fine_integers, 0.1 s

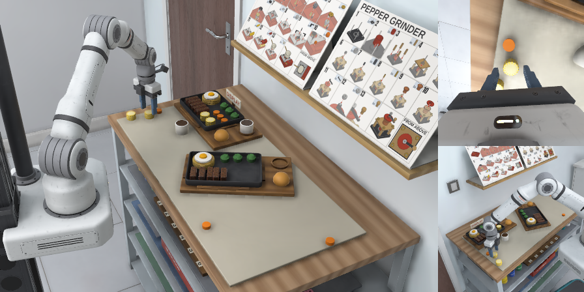R 363 545 900, 0 1 -100, 55 -84 -1, 54. Base. Camera 181 -1333 1968, 20 81 -55, 97 -24 0
36337,54483,90007,-30044,-8960,32,5393,0,0,0

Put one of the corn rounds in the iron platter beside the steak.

36346,54493,88393,-30037,-8960,15,3293,-4,1,5
